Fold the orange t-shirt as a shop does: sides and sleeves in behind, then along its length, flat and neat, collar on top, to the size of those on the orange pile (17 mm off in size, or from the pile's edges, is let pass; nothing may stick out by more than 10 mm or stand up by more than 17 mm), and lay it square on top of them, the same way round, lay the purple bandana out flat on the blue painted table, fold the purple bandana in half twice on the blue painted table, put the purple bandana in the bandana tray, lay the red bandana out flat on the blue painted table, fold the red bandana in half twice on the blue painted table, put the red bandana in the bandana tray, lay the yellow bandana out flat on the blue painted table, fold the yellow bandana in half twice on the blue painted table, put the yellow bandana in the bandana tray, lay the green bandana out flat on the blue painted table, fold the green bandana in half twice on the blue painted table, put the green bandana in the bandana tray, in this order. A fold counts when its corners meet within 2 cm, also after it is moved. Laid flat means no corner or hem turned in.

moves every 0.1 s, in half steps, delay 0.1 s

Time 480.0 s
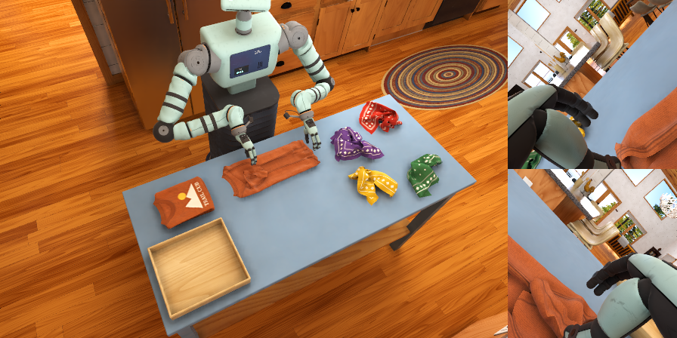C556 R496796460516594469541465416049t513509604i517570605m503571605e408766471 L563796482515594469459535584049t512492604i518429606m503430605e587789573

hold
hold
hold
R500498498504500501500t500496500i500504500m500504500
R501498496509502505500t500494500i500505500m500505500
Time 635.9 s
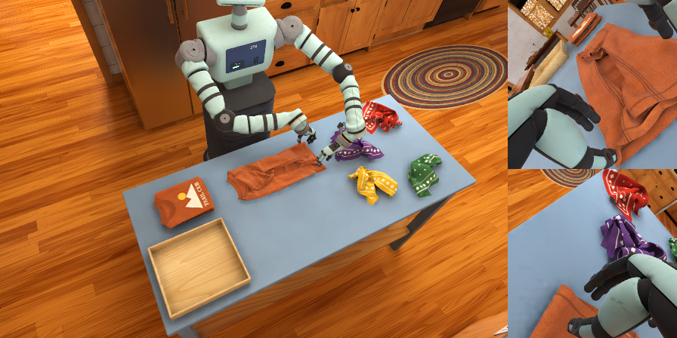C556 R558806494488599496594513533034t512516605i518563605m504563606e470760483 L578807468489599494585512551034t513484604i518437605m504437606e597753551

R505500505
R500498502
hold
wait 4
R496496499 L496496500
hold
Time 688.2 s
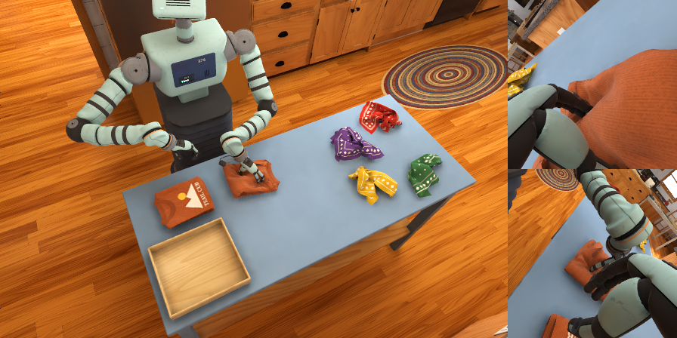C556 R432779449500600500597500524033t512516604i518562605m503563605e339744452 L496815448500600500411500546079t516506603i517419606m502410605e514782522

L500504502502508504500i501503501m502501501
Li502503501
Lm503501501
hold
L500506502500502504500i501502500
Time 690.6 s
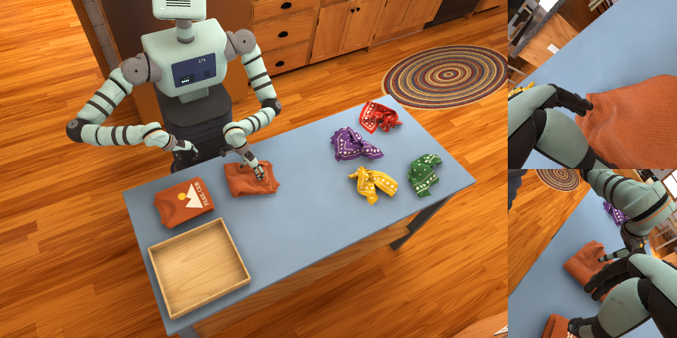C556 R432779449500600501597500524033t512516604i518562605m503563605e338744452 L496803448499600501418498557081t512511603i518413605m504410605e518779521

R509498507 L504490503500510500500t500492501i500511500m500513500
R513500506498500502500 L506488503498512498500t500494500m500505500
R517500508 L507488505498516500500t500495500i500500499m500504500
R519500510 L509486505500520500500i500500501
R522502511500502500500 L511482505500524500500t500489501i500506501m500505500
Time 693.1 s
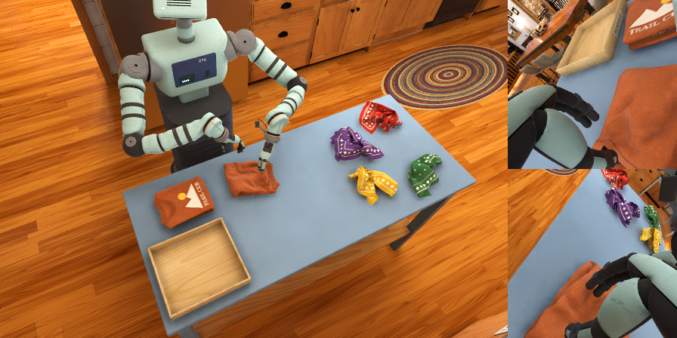C556 R477789467490599499598510517045t512511604i518568605m503568606e389754443 L509792450497600497532504595041t513486604i518433605m504432605e547763540

R541506519498502500500 L510500499494536503500
R540506517498502502500 L512500499494538503500
R538506517498502502500 L512500499496538502500
R536506518e540508517 L510502499496536502500
R536506516500502500500e539510519 L508502499496536502500
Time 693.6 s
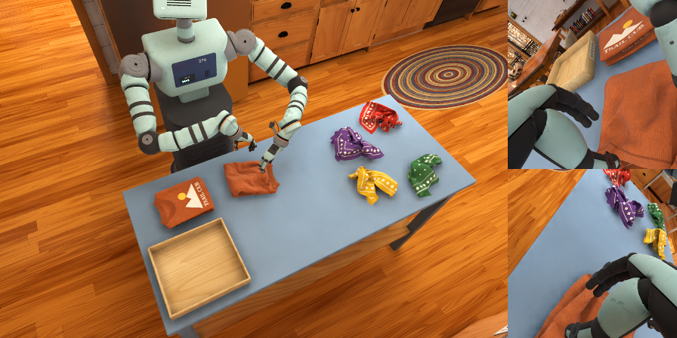C556 R489792471487599498598513516045t512511604i518568605m503568606e403754447 L513793449492600495563509577045t513489604i518432605m504432605e547763539

R534504516500502502500 L508500499496534502500
R530504516 L508500497496532500500
R528504515 L508502497496532500500
R526502511498502500500 L508500499496530500500
R524502511 L508500499498526502500
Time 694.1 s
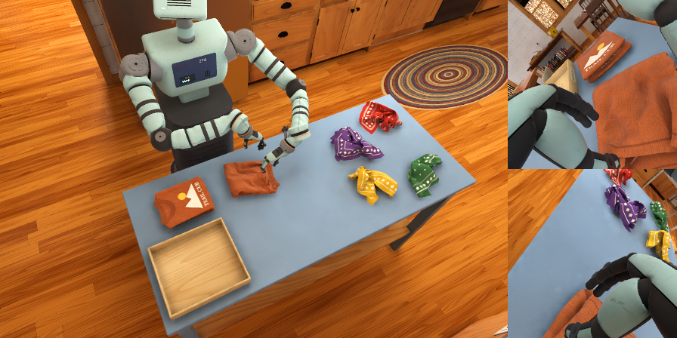C556 R499794475486599498598515515045t512511604i518568605m503568606e413754451 L516794449488599495584513553045t513489604i518432605m504432605e544762533

R522502511 L506500499498524502500
R517502510500500500500 L504500500498522500500
R515500506 L502498500498518500500
R511500507500500500500 L502498500498514500500
R507498505 L502498500498512500500
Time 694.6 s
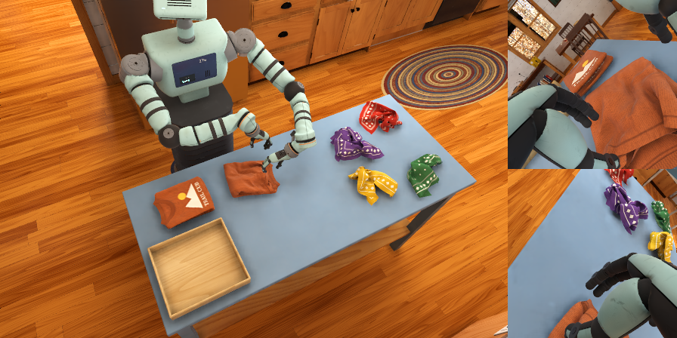C556 R505795477484599498598516514045t512511604i518568605m503568606e419754455 L518795448484599495593516532045t513489604i518432605m504432605e542760527

R504498503
R500498502500502500500 L498498500500502498500
L496498500500502498500
hold
hold
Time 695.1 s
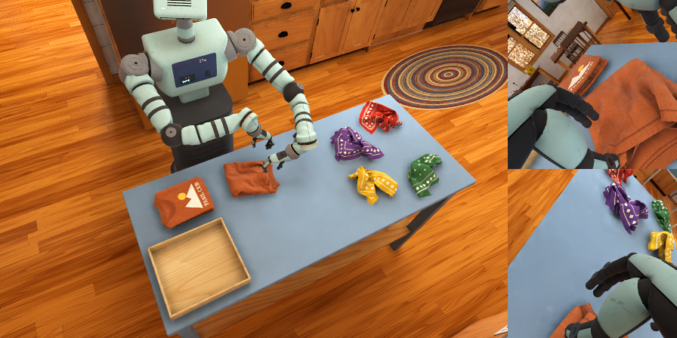C556 R507796478484599498598516513045t512511604i518568605m503568606e421754456 L519795448484599495595516526045t513489604i518432605m504432605e541759525

L498496502
hold
hold
R496496500
R494496501 L494496501
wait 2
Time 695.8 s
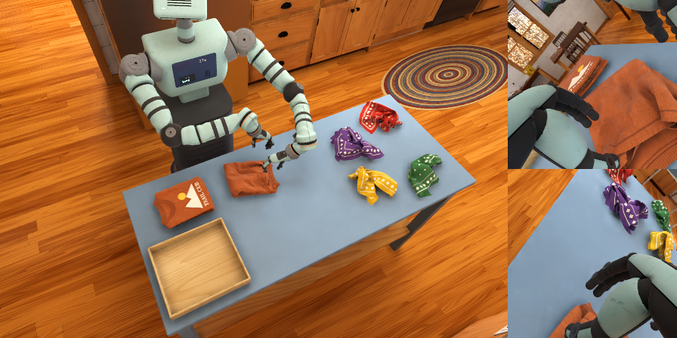C556 R507796478484599498598516513045t512511604i518568605m503568606e420754456 L519795448484599495595516526045t513489604i518432605m504432605e541759525

hold
B504500500
B514500500
B525499499
B528499499
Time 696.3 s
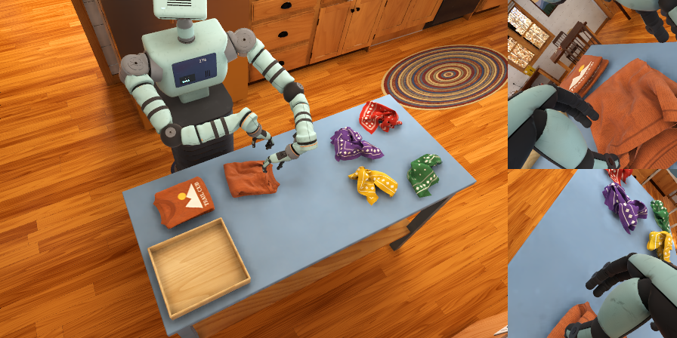C556 R507795477484599497598516513045t512511604i518568605m503568606e421754453 L519794446485599495595516526045t513489604i518432605m504432605e542759522

B520500500
hold
hold
hold
hold
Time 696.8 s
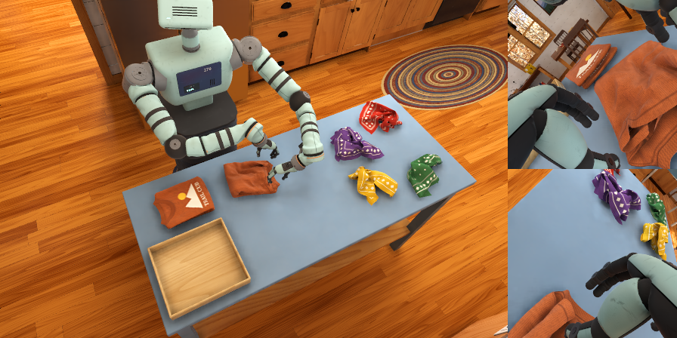C556 R512796467484599498598516513045t512511604i518568605m503568606e425754446 L523796437484599496595516526045t513489604i518432605m504432605e546759516

hold
L502506488
hold
hold
hold
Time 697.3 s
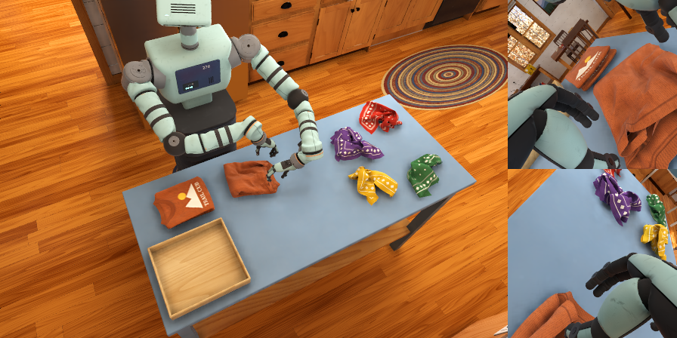C556 R511796467484599498598516513045t512511604i518568605m503568606e425754446 L523796437484599496595516526045t513489604i518432605m504432605e545759515

hold
R498498500t501503500i500499500m500499500 L496498500t500505500i500495500m500495500
R500500498t501507500i500496500m500498500 L496502499500502500500t500507500i500494500m500494500
R502500500t500503500i500499500m500499500 L496506499500504500500
R502500502t500499500i500499500m500498500 L494510499500504502500i500497500
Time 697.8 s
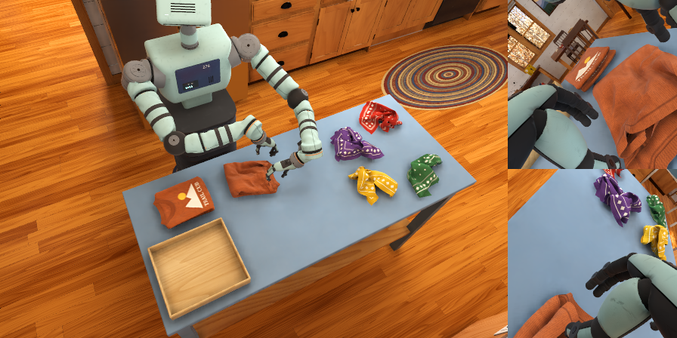C556 R511796468484599498598516513042t513513604i518567605m503568606e425754446 L523796438484599496595516525051t513492604i518428605m504428605e545759515

R502502502t500498500 L492510501500504502500
R502504502t500498500 L492512501498506500500
R504504501 L492516501498508500500
R506504501500498500500 L492516501500506502500
R506506501 L494516499500504502500
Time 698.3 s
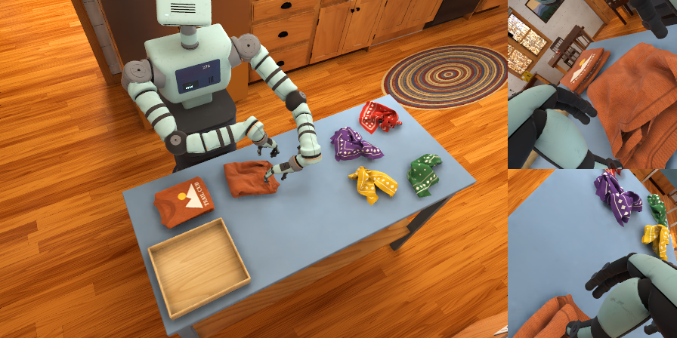C556 R513797468484599498598516513041t513513604i518566605m503566606e426754447 L521800437483598496596518520057t513496604i518426605m504426605e542761513

R506506503 L494518499500504500500
R506506501 L494516501500504500500
R506506501 L494514501
R506508503 L496514502
R506508503500498502500 L498516502
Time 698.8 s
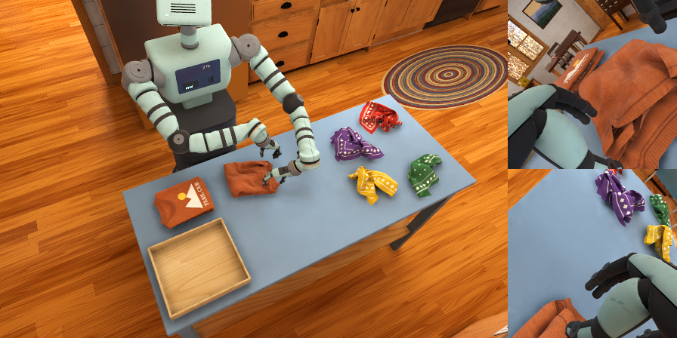C556 R516800468484599498598516514041t513513604i518566605m503566606e428755450 L520806437481598497597519517057t513496604i518426605m504426605e540762511

R504508501 L498518502
R504506501 L496518502
R504506501 L496516500
R502506502 L498514500
R500508500 L498508500
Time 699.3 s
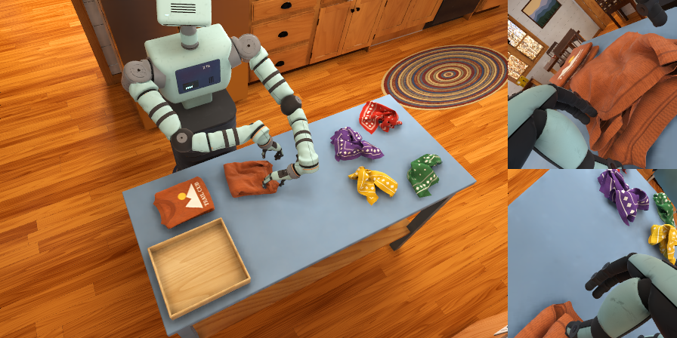C556 R518803469483598498597517515041t513513604i518566605m503566606e431756452 L520811437481598497597519517057t513496604i518426605m504426605e538764510

R498506500 L496504502t500495500i500502500m500503500
R498506502 L496500502t500493500i500505500m500505500
R498506502 L498498502
R498506500 Lt500494500i500505500m500505500
R496508500 L500496502i500505500m500505500
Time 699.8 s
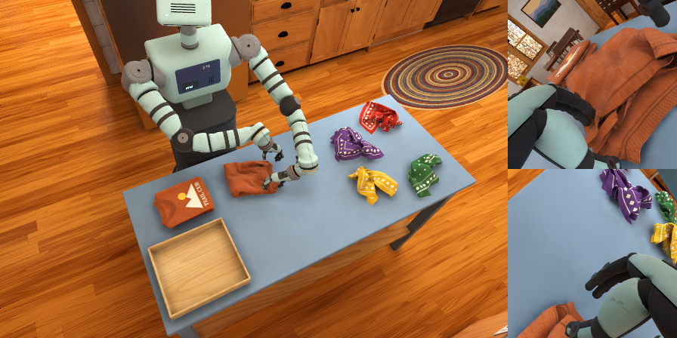C556 R518806469483598498597517515041t513513604i518566605m503566606e431757453 L521813437481598497597519517048t513490604i518429605m504430605e537765510

R496508500 L500494502t500500501i500501500m499500500
R496508500 L500494502t500493500i500505500m500502500
R498508502 L502496502t500499500i500502500m500502500
R498508502 L502496504t500494499i500505499
R498508500 L502496504t500502500i500501500
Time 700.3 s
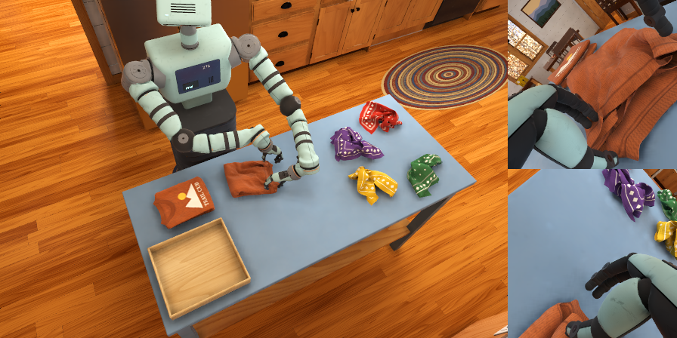C556 R518809468483598498597517515041t513513604i518566605m503566606e431758454 L521813437481598497597519517040t513486605i518434605m503433605e537764509

R496506500
R496504500 L500496502i500498500
R496504500 L500494502i500499500
hold
R498498502 L498496502
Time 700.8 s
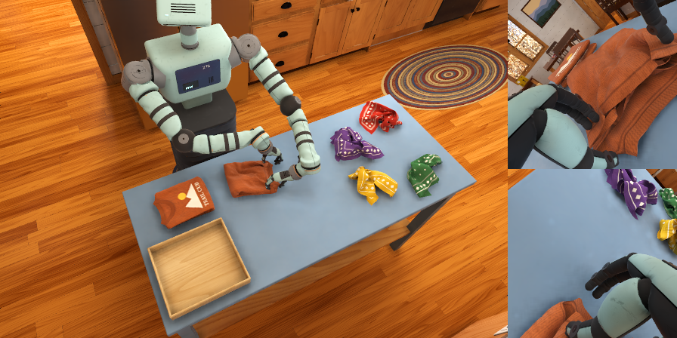C556 R518811468483598498597517515041t513513604i518566605m503566606e431760455 L523813437481598497597519517039t513486604i518435605m504435605e537764509

R498498502
hold
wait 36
R498498500498500500500 L498498502m500499500
R498500500
R498504500500500502500 L498500502498502502500
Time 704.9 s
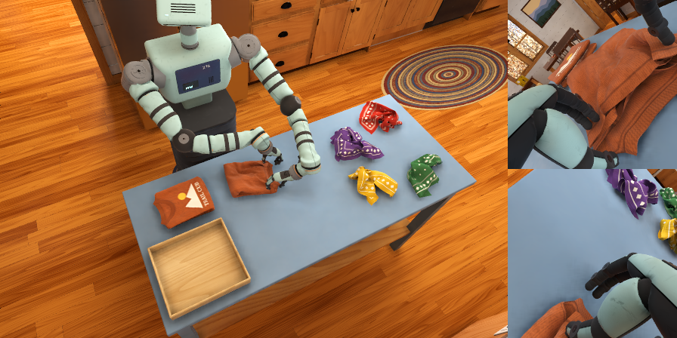C556 R518812468483598497597518514041t513513604i518566605m503566606e431760455 L523813437481598497597519517039t513486604i518435605m504435605e537764509

R496506500500500502500 L498502502499502504500
R498506500498500502500 L498502502
R498506500498500502500e510490503 L498502500500500502500
R498504500498500502500e508486499 L500500502
R498502498e506488499 L500498502498500502500
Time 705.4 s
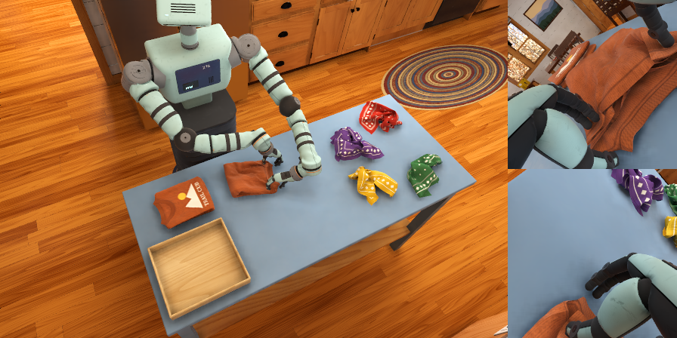C556 R518814468480598497597520514041t513513604i518566605m503566606e432759456 L523815437479598497596522516040t513487604i518435605m504434605e536764508

Re504494500 L498498502
R496496500
hold
hold
hold
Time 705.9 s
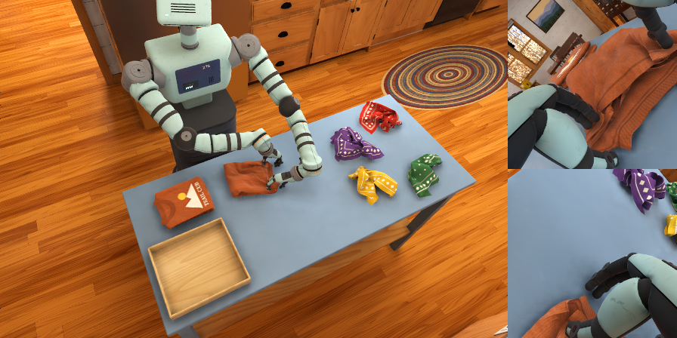C556 R518815468480598496597520514041t513513604i518566605m503566606e433757455 L523815437478597496596523516040t513487604i518435605m504434605e536764508

R496498502 L496498502
R496500502 L496500502
R496500500 L496500502
hold
L496502500
R498502500 Lt501501500
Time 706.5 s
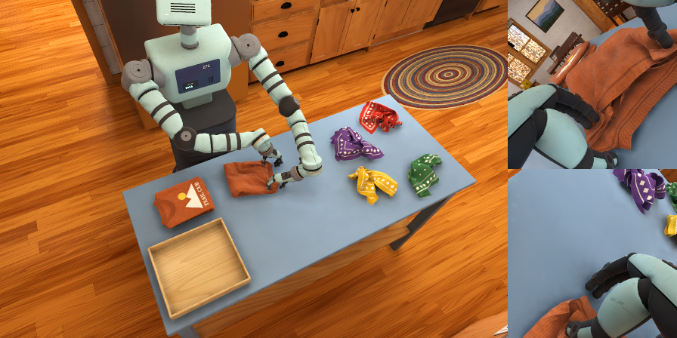C556 R518815468480598496597520514041t513513604i518566605m503566606e433758455 L523815437478597496596523516039t512486604i518435605m504434605e536764508

L496500502
R496502500500500502500 Lt500501500
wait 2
Rt500502500i500499500m500499500 Lt500498500i500501500m500501500
R494500499t500507499i500496499m500497499 L494500501t501493500i500505500m500502500
R492500499t501512498i500493499m500496499 L492500501t501488498i500508499m500504499
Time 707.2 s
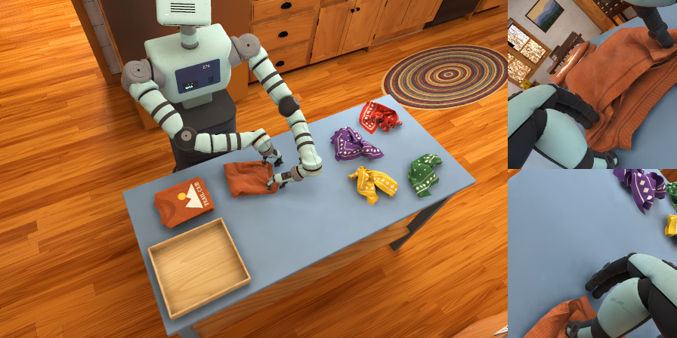C556 R518815468480598497597520514040t513513604i518566605m503566605e433758455 L523815437478597496596522516039t513487604i518435605m504434605e535764508

R492500499t501516497i500489498m500494498 L490498501t501484497i500510498m500506499
R492498499t501511498i500492499m500495499 L492496501500500500500m500506499
R492496501t501511498i500492499m500494499 L492496501t500490498i500507499m500506499
R492498503i500494500m500495500 L492498503t500493498i500506499m500505499
R492500501t500506499i500495500m500495500 L492500503t500494499i500506499m500505499
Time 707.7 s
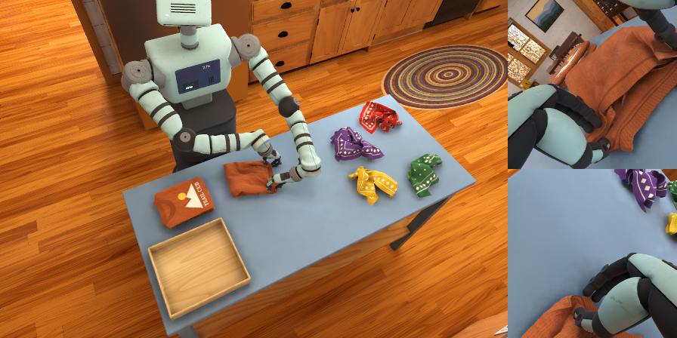C556 R517816468479598496597521514015t514529602i518555603m503559604e432758454 L522815437478597496596522516015t514471602i518446604m504441604e535764508

R492498501t500505499i500495499m500495500 Lt500495499i500505499m500504500
R492498501t500504499i500496499m500496500 L492498501m500504500
Rt500501501i500498500 Li500503500
Rt499497502i500501501 Lt500501501i500501500
Rt499495502 Lt500503502i500499501m500501501
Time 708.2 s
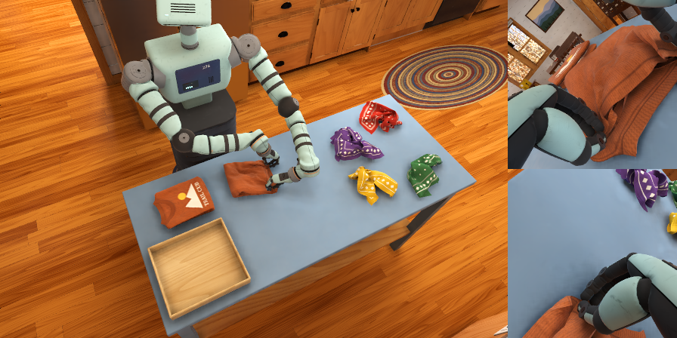C556 R516816468479598496597521514002t514535601i518548603m503552604e431759454 L521816437478597496596523516002t514464600i518452603m504447604e535765508

Rt499495502i500502501m500500501 Lt500505502i500498501m500500501
Rt499496501 Lt500505502i500497502
Rt500496501i500502501 Lt499505502
Rt500497501 Li500498501
hold
Rt500498501 Lt500502501
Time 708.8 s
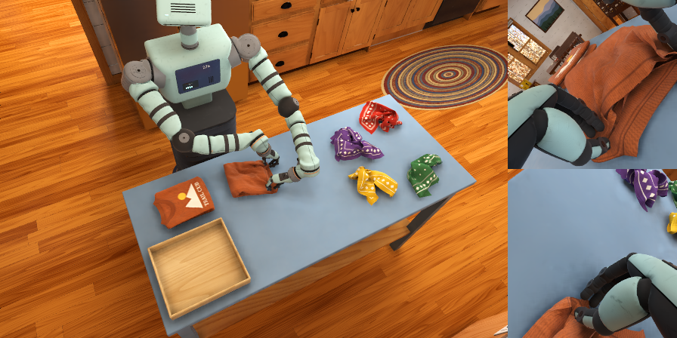C556 R516816468479598496597521514011t513528604i518551605m503552605e431758454 L521816437478597496596523516009t513470604i518450605m504447604e535765508

hold
Lt500502501m500500501
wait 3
Lm500501500
hold
hold
Rt500499500
L498496502
L496494500501500496500t500503500
L494494501503500490500t500504500i500498501m500499500
L496492500502500486500t500504500i500497501m500498500
R496498500 L496490502502498486500
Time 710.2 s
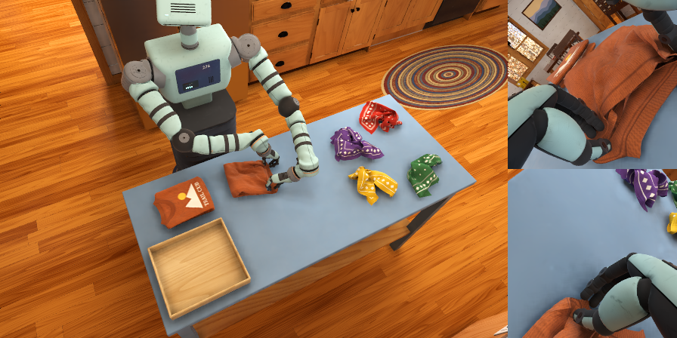C556 R516816468479598496597521514012t513527604i518551605m503552605e431758454 L521815437481598497597519516011t513472604i518449605m504448605e536765508

L496490502501498490500t500507500i500492500m500492500
L498492502501500496500t500512500i500487500m500488500
L500494500502500498500
L500496500
L500496502500500498500
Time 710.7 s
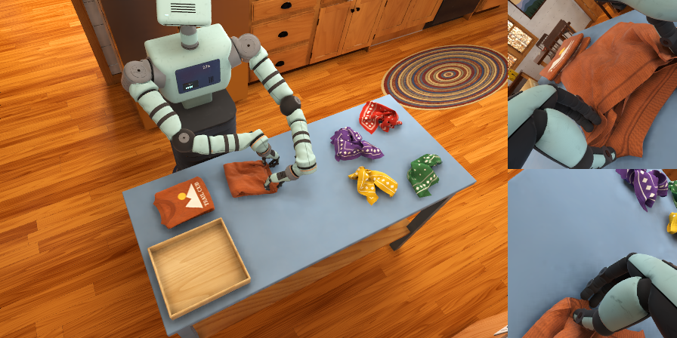C556 R516816468479598496597521514012t513527604i518551605m503552605e431759454 L521814437489599498598511517034t513483604i518437606m504437605e537764509

L502494504
hold
L502496502500500498500
hold
L500496502500500498500
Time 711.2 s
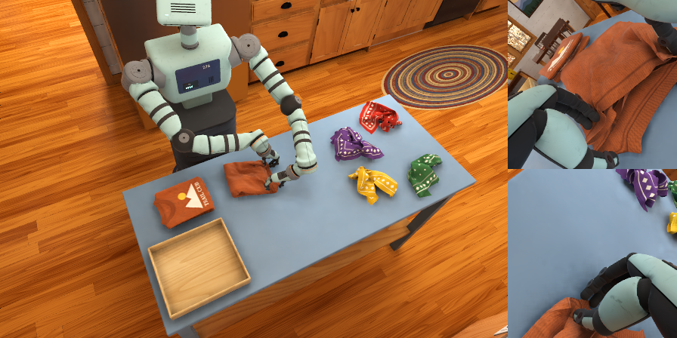C556 R516816468479598496597521514012t513527604i518551605m503552605e431759454 L523814437490600498598510517039t513486604i518435605m504435605e537764509

L498496502500500500500
L498498502500500504500
L500500502499500508500
L500500502497500508500
L498502502497500508500
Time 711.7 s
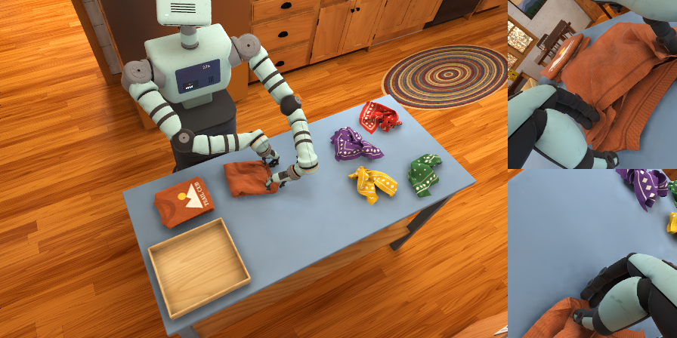C556 R516816468479598496597521514012t513527604i518551605m503552605e431759454 L523814437488599498598513517039t513487604i518435605m504435605e537764509

L498502502499500510500
L498500502499500508500
L498498502499500504500
L498498502500500502500
hold
